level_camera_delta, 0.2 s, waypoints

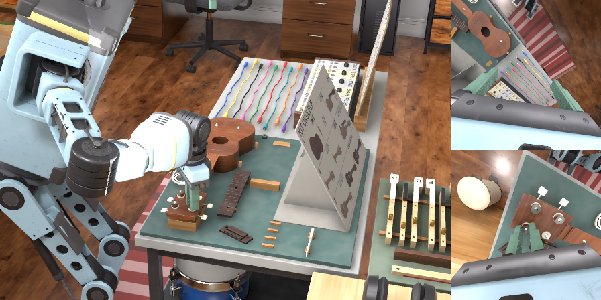R -70 993 1484, 0 100 0, -39 0 92, 16. L -52 668 2068, 0 100 0, -39 0 92, 110. Base. Camera 1878, 1 49 87, 100 -1 0

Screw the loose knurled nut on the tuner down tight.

R500503500500559500484 L500500500 B500500500
